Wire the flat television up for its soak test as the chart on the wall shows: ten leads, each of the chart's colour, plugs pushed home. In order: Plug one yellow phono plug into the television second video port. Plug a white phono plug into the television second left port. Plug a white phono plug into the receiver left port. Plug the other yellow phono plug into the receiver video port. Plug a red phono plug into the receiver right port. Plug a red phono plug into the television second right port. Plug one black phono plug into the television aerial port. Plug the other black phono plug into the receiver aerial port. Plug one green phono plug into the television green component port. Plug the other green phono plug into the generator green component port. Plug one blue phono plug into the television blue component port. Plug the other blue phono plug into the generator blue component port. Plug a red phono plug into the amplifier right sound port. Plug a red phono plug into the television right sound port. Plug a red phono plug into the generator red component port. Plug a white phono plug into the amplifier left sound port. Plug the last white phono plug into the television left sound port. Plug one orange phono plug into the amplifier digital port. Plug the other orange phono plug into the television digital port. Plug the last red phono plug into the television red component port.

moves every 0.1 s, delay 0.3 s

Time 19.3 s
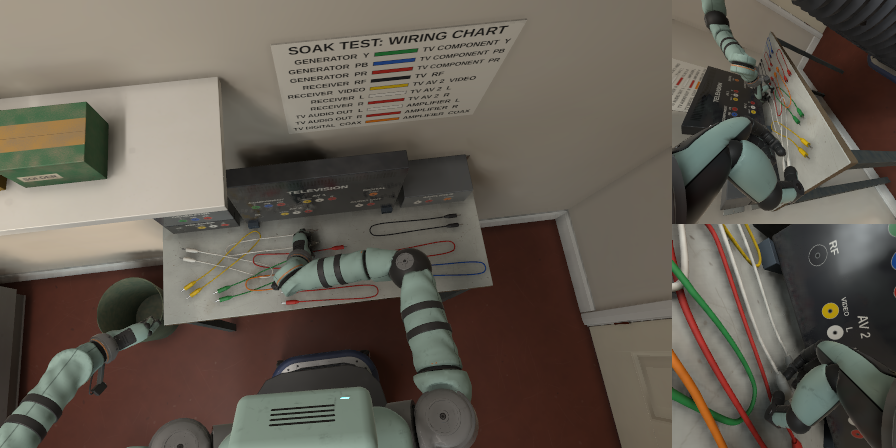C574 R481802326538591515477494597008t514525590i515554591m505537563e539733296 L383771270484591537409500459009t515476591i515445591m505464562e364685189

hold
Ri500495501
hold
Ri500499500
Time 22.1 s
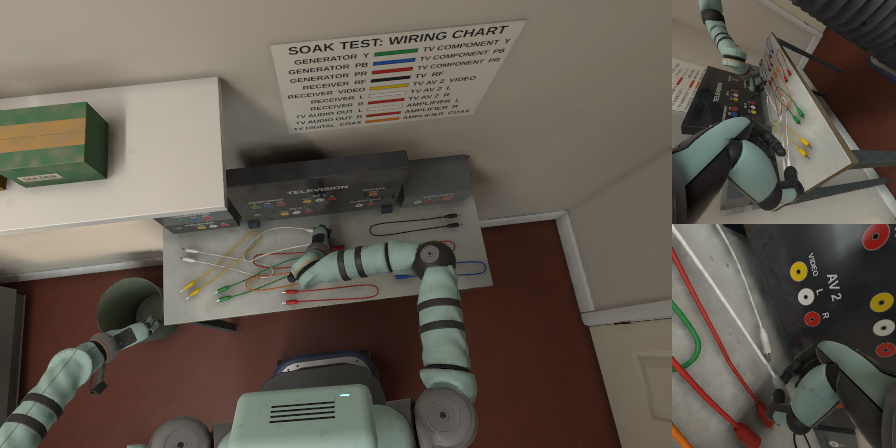C574 R496795328539592509487496599003t514526590i516546592m505538554e552727299 L384771270484591537409500459009t515476591i515445591m505464562e364685189

R525507503498505500500i500496498
R516511501
R508513500t501503499i501497498
R503508500t500501499i500499499
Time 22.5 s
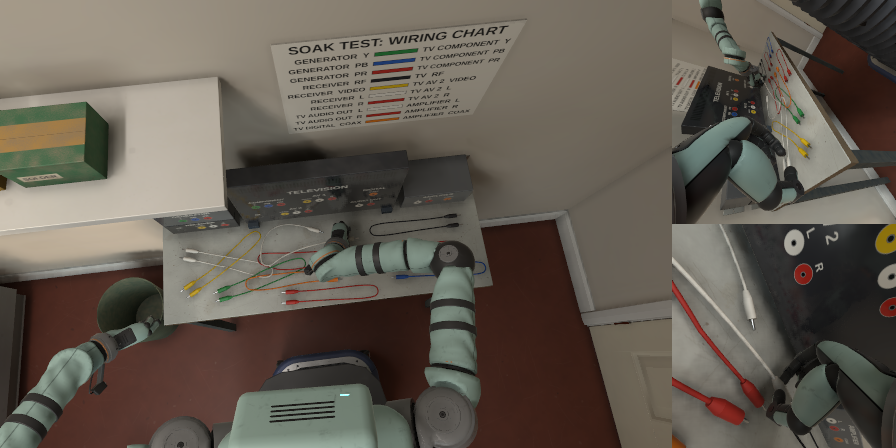C574 R509797330540591503495499600003t514526590i516546592m505538553e561725298 L383771270484591537409500459009t515476591i515445591m505464562e364685189

Rt500499500i500501500
Ri500501500
Rt500497500i500502500
Rt500497500i500502500
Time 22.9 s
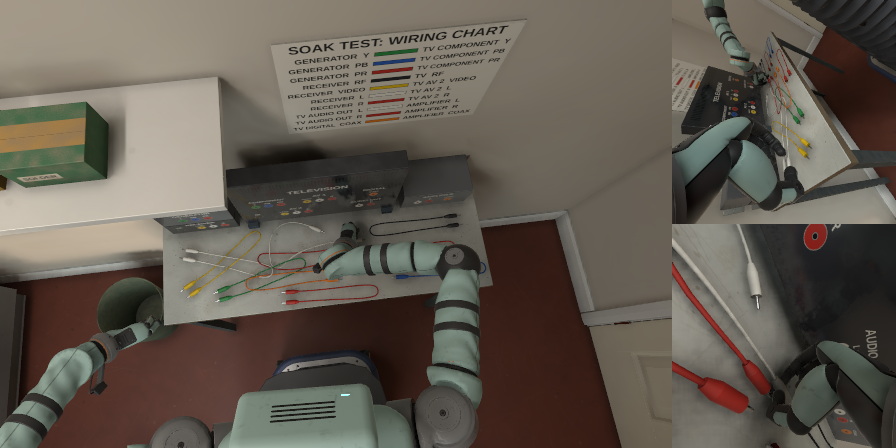C574 R513802330540592501498500600003t514526591i516546592m505538553e563728297 L384771270484591537409500459009t515476591i515445591m505464562e364685189

Rt500494500i499507500m500500501
Rt500496500i499507500m500499505
Rt500498500m500498506
Rt501500500m500499506
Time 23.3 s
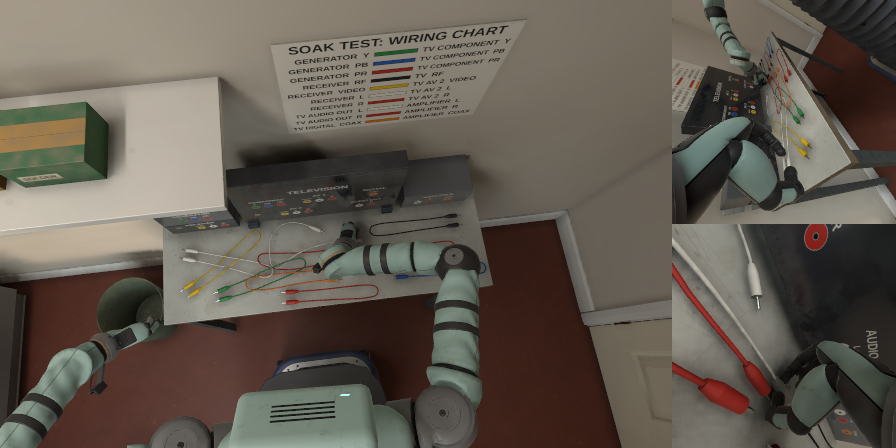C574 R513802330540592501498500600007t513523590i515549592m505538553e563728297 L384771270484591537409500459009t515476591i515445591m505464562e364685189

Rm500500505
hold
hold
R499489499
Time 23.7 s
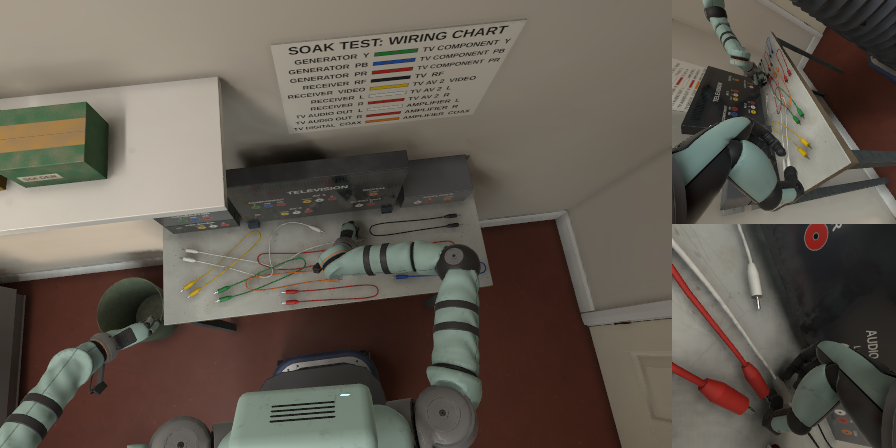C574 R513802330540592501498500600013t513520590i515555592m505536559e563728297 L383771270484591537409500459009t515476591i515445591m505464562e364685189

R496480499t499496500i499504499
R485477500499499502500t499491500i499509499
R473479500498498504500t498487504i498514501
R464484501497497505500t499484509i498517507
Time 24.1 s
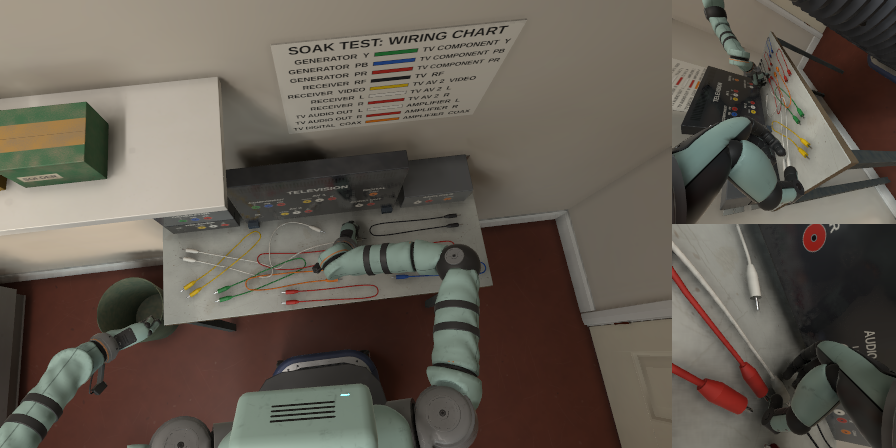C574 R513800330540592501498500600013t514520590i515555592m505536562e563727297 L384771270484591537409500459009t515476591i515445591m505464562e364685189

R460488501496496507500t499485513i499516511
R461489501497496507500t500492509
R466488501498496506500t500496503e478496502
R473489500498497504500t500500499
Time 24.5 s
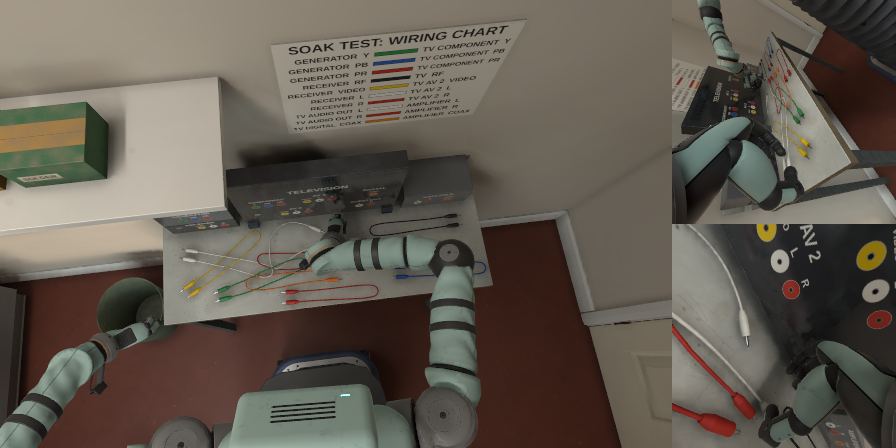C574 R502792331536593499495503600032t513508594i513569594m505536562e557724299 L383771270484591537409500459009t515476591i515445591m505464562e364685189

R481491499499498503500
R491495499
hold
hold
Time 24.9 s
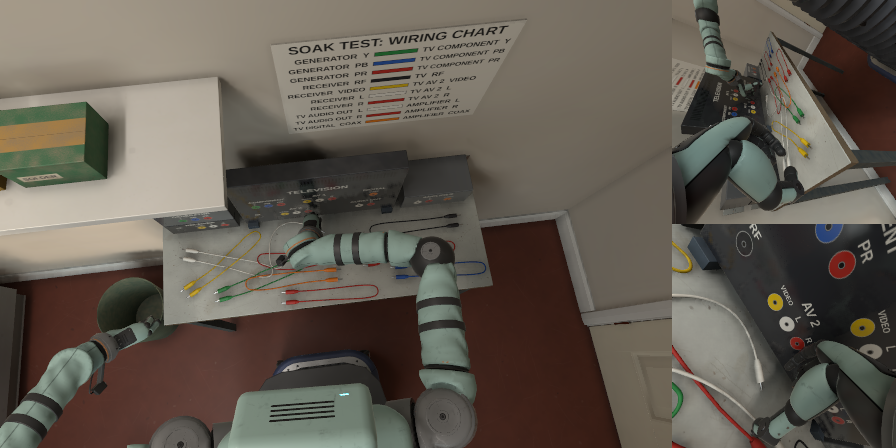C574 R486788331528596497489507599046t513499603i512579603m505536562e548722300 L383771270484591537409500459009t515476591i515445591m505464562e364685189

hold
R502510499t500499501i500501501
R502521499
R502523500
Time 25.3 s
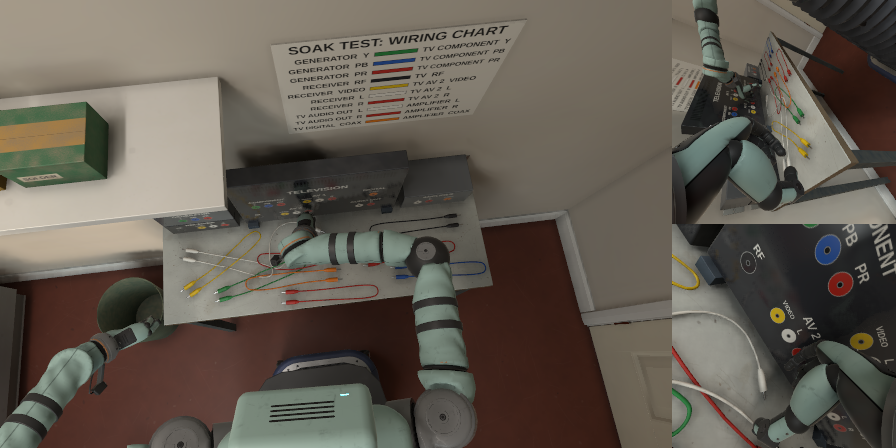C574 R483787331527596497488506599046t512499602i512579603m505536562e546722300 L384771270484591537409500459009t515476591i515445591m505464562e364685189

R502520499
R502512494
R503504490501500501500
R503501488
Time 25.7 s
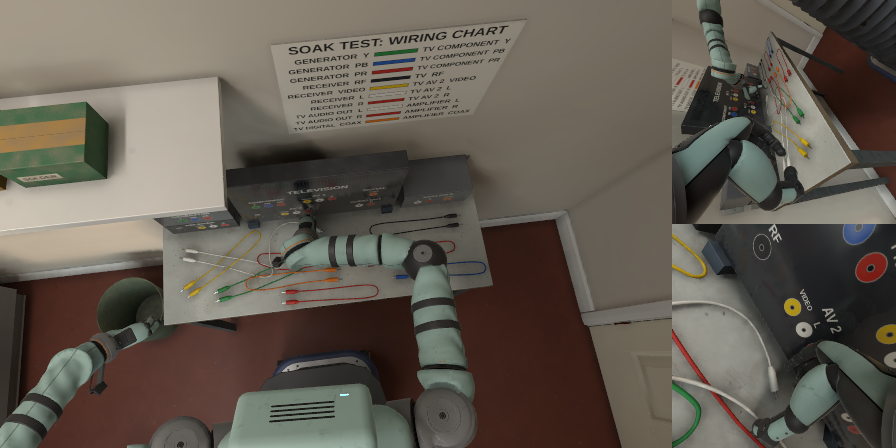C574 R483794332527596497488507599047t512499603i512580603m505536562e546727299 L383771270484591537409500459009t515476591i515445591m505464562e364685189

R502498488
R502492492500501499500
R501488497500502499500t500501498i500497497
R501490501500503499500t500506494i500491490
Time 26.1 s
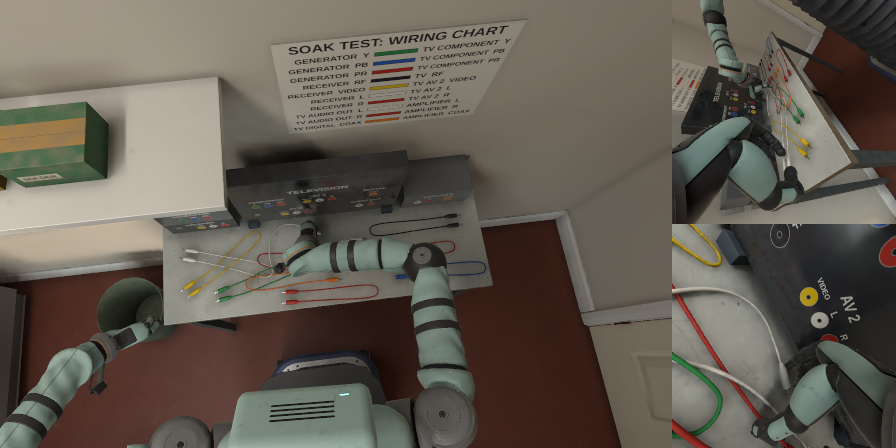C574 R484798328526597498488506599047t512499603i512580604m505536562e546729298 L383771270484591537409500459009t515476591i515445591m505464562e364685189

R501493502500505499500t500512488i500488488
R501495502500506498500t501512490i501490491
R501496502501506498500t501510493i501490496
R501497502501505498500t501508497i501491499
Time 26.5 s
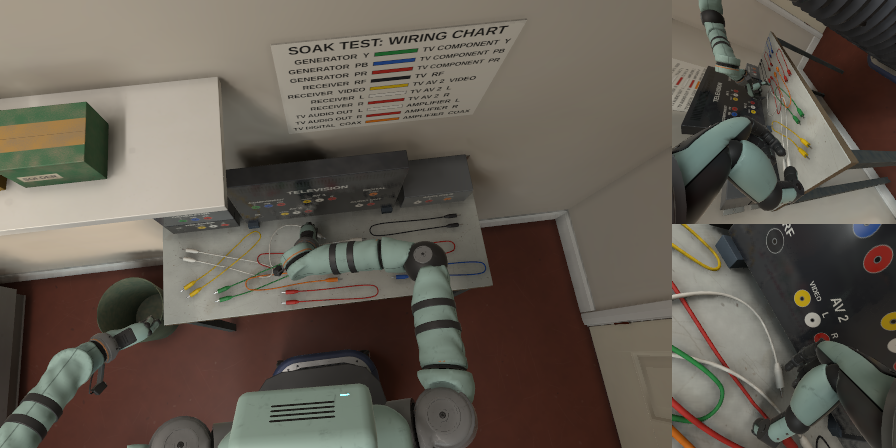C574 R484795327527596497492506600040t513502600i512573598m505536562e545727299 L383771270484591537409500459009t515476591i515445591m505464562e364685189

R501497502500505498500t501512499i501488500
R501497501500505499500t500505500i500499500
R501497501501505499500t500503499i500498499m500500499
R501496502501505498500t500498500i501497500m500500501
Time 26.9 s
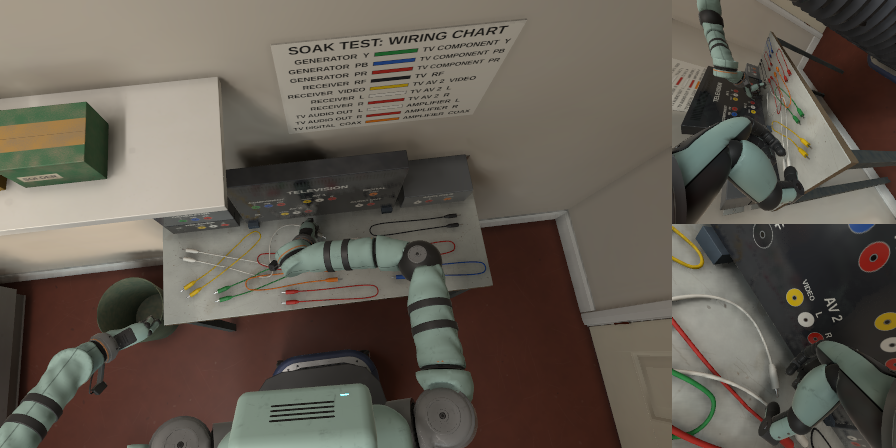C574 R484794328530595495500505600023t513514591i514563592m505536562e543727299 L383771270484591537409500459009t515476591i515445591m505464562e364685189

R501496502501505498500t501503500i501495500
R502497502501505498500m500500501
R502498501500506499500
R501497501500505499500t500503500
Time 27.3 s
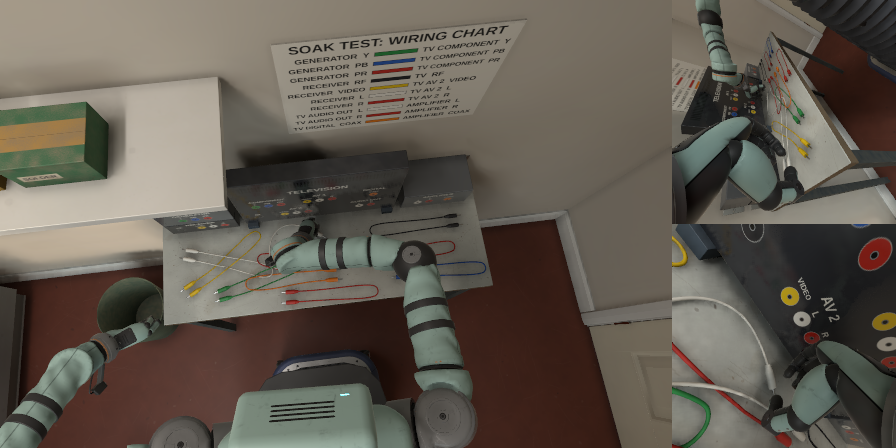C574 R484793329531595493508505600015t514519590i514558591m505536562e540726299 L384771270484591537409500459009t515476591i515445591m505464562e364685189

R501497502501505498500t500501499i500497499m500500499
R501497502501505498500i499500500m499500500
R501497502501505499500t500500499i500499499
R501497501500505498500t500501500i500502500
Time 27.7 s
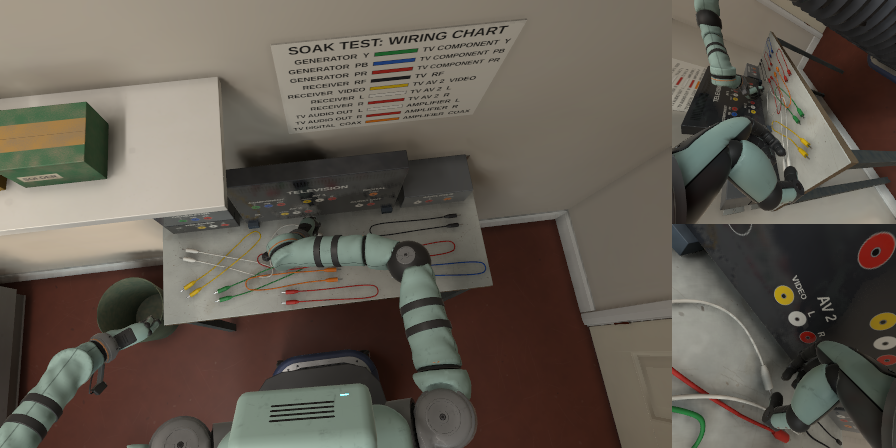C574 R485792330533594491516504599010t515523591i515554592m505536563e537726298 L383771270484591537409500459009t515476591i515445591m505464562e364685189

R502496501500505498500
R502497501501505499500
R501497502501505499500
R501497502500505498500
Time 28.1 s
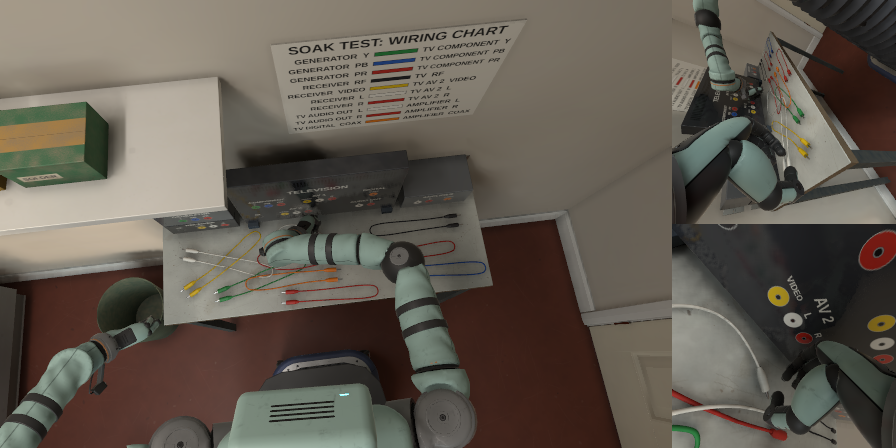C574 R485792331535593489524503597008t514524590i515553591m505536562e533725298 L383771270484591537409500459009t515476591i515445591m505464562e364685189

R501497502501505498500
R501497501501505499500
R502497501500505499500
R502497500500503499500
